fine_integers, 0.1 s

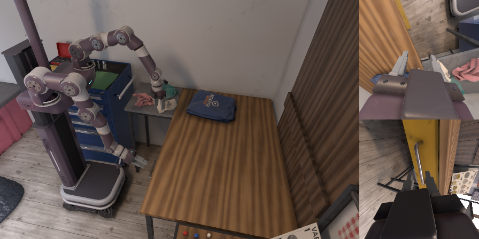R 526 -155 751, 87 -1 -50, 50 -1 87, 33. L 553 153 981, 9 -6 -99, -84 54 -11, 56. Base. Camera 870 -1017 1865, -12 76 -64, 98 18 3
52646,-15485,75147,15869,15717,9148,3273,55331,15315,98125,-14786,27102,-1451,5618,0,0,0

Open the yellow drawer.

54622,-15493,74141,15956,15771,9123,2973,55349,15319,98097,-14796,27112,-1448,5618,-13,1,-2
